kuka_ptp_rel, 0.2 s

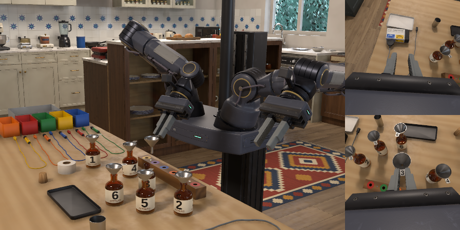R joints -27 68 44 89 75 -71 101, 474 205 164, 68 11 -72, 17 -99 0, 12. L joints -76 -61 -77 90 110 -50 -14, 461 586 221, 74 0 -67, 0 -100 0, 26. Torso joints 541. Camera 1227 1161 499, -63 -75 -22, -77 64 1

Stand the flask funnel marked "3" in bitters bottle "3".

R: PTP_REL {A1 -0.38, A2 2.20, A3 -0.84, A4 -5.07, A5 -0.16, A6 1.62, A7 -3.10}
R: GRIP(10.2)
